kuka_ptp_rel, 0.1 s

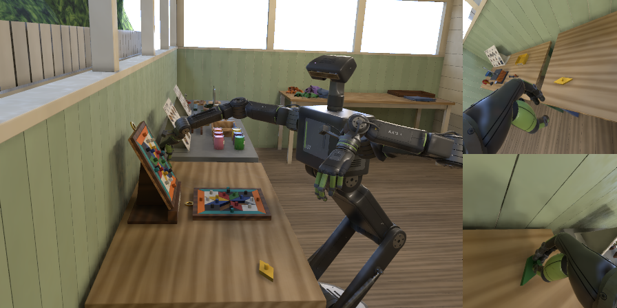R joints 99 64 -120 62 66 -59 77, 531 -631 54, 0 0 -100, 41 -91 0, 5, tips 15 36 124, 24 55 125, 6 57 125, -9 40 59, -21 40 54. L joints 57 102 -36 135 79 -80 58, 348 391 225, 0 0 -100, -94 -34 0, 31, tips 15 -24 124, 24 -70 125, 6 -70 125, -10 -40 66, -21 -39 59. Torso joints 360. Base. Camera 1117 1304 666, -42 -86 -27, -90 43 3

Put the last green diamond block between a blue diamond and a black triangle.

R: PTP_REL {A1 1.86, A2 2.34, A3 0.62, A4 5.11, A5 -1.51, A6 -1.18, A7 -1.12}
R: GRIP(0.0)
R: SET_ring({ring_x -0.4, ring_y 0.9, ring_z -1.5})
R: SET_little({little_x -0.2, little_y 0.5, little_z -0.9})
L: GRIP(30.7)
